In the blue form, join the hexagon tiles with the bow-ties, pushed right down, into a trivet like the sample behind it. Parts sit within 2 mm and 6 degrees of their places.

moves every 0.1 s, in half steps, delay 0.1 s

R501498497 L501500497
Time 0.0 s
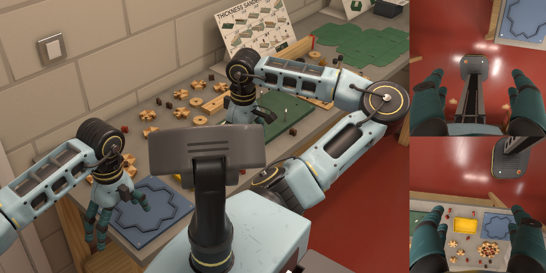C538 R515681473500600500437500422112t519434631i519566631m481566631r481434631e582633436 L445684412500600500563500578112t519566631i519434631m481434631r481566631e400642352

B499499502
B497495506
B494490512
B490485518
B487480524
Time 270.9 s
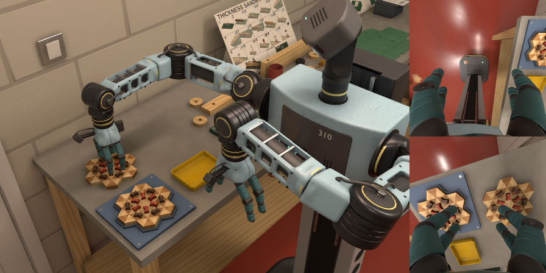C538 R421719504500600500452500587069t519457631i519543631m481542631r481458631e473669561 L508692435501600500430500572112t519566631i519434631m481434631r481566631e563651383

done
